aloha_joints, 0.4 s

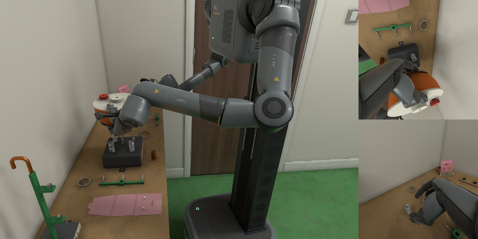R joints -25 29 -27 107 -40 -50 135, 447 -285 94, 58 25 -78, 39 -92 -1, 26, tips 17 17 124, 26 75 125, 6 44 75, -13 40 66. L joints 11 38 -26 106 82 -54 131, 555 61 230, 32 -94 10, 2 11 99, 69, tips 17 -15 123, 28 -100 124, 6 -101 124, -18 -102 121. Torso joints 803. Base. Camera 505 837 579, -22 -87 -44, -97 25 0
[0.200, 0.658, -0.448, 1.843, 1.432, -0.945, 2.287, 0.72, 0.017, -0.015, 0.123, 0.028, -0.100, 0.124, 0.006, -0.101, 0.124, -0.018, -0.102, 0.121, -0.430, 0.512, -0.474, 1.869, -0.696, -0.869, 2.357, 0.27, 0.017, 0.017, 0.124, 0.026, 0.075, 0.125, 0.006, 0.044, 0.075, -0.013, 0.040, 0.066, 0.803, 0.000, 0.000, 0.000]

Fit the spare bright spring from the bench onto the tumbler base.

[0.197, 0.657, -0.444, 1.845, 1.442, -0.945, 2.285, 0.56, 0.023, -0.057, 0.109, 0.026, -0.071, 0.126, 0.005, -0.084, 0.124, -0.019, -0.094, 0.122, -0.400, 0.492, -0.460, 1.788, -0.720, -0.831, 2.398, 0.27, 0.017, 0.017, 0.124, 0.026, 0.074, 0.125, 0.006, 0.044, 0.075, -0.013, 0.040, 0.066, 0.802, 0.000, 0.000, 0.000]
